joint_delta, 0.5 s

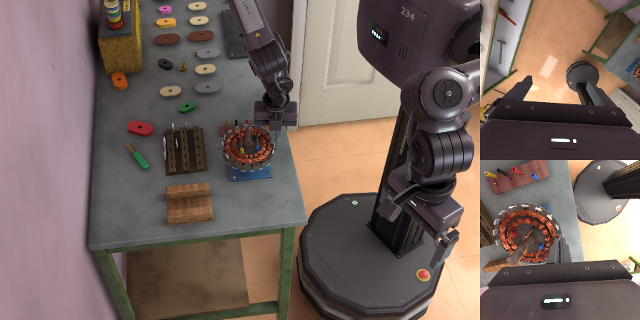R joints 82 44 -110 121 -71 -18 111, 338 -150 115, 0 0 -100, -81 58 0, 1. L joints -17 140 18 92 -81 47 111, 460 408 468, 0 0 -100, 0 -100 0, 110. Torso joints 829. Base. Camera 952 705 1269, -33 -56 -76, -85 53 -3

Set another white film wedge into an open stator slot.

R481495491484518483486499 L498501500498501501500500 B500500500
